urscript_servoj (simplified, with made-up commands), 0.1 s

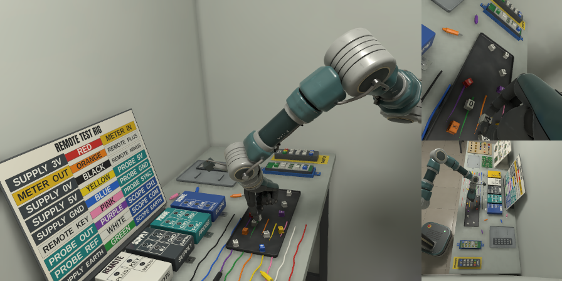R joints 117 1 135 97 17 60 -58, 358 -441 62, 1 2 -100, -99 -16 -2, 1, tips 15 35 124, 16 57 125, 7 44 66, -10 40 58, -21 40 53. Torso joints 630. Base. Camera 1039 26 561, -70 -64 -32, -64 76 -10
servoj([2.0393, 0.0126, 2.3517, 1.6901, 0.3054, 1.0549, -1.0094])
rq_move(253)
set_thumb([0.015, 0.035, 0.124])
set_index([0.016, 0.057, 0.125])
set_middle([0.007, 0.044, 0.066])
set_ring([-0.010, 0.040, 0.058])
set_little([-0.021, 0.040, 0.053])
set_torso([0.630])
set_base([0.000, 0.000, 0.0000])

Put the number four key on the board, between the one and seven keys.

servoj([2.1162, 0.0726, 2.2869, 1.8616, 0.2646, 0.9236, -1.1388])
rq_move(255)
set_thumb([0.016, 0.048, 0.120])
set_index([0.018, 0.045, 0.121])
set_middle([0.007, 0.044, 0.064])
set_ring([-0.010, 0.041, 0.057])
set_little([-0.021, 0.041, 0.052])
set_base([0.000, 0.000, -0.0005])
